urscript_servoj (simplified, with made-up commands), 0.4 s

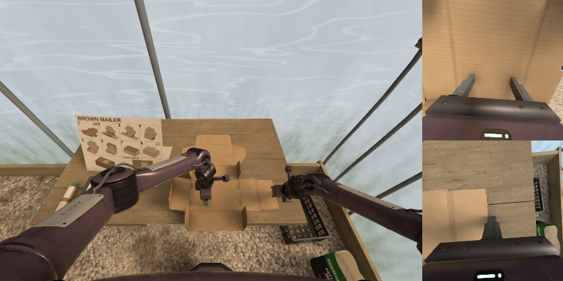R joints 35 53 -75 79 -32 -27 95, 475 -324 829, 32 -1 -95, 0 -100 1, 0. L joints 52 4 -87 47 -62 -26 36, 470 23 829, 0 1 -100, -100 -1 0, 80. Torso joints 917. Base. Head 0 49. Camera 126 -2 1625, 65 0 -76, 0 -100 0
right: servoj([0.6126, 0.9328, -1.3096, 1.3863, -0.5609, -0.4645, 1.6551])
right: rq_move(255)
left: servoj([0.9125, 0.0749, -1.5262, 0.8207, -1.0861, -0.4606, 0.6283])
left: rq_move(70)
set_torso([0.917])
set_base([0.000, 0.000, 0.0000])
set_head([0.0004, 0.8609])

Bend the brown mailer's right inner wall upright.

right: servoj([0.6142, 0.9178, -1.3050, 1.3934, -0.5726, -0.4690, 1.6643])
left: servoj([0.9020, 0.0600, -1.5351, 0.7832, -1.0574, -0.4449, 0.6026])
set_torso([0.915])
set_base([0.000, 0.000, -0.0002])
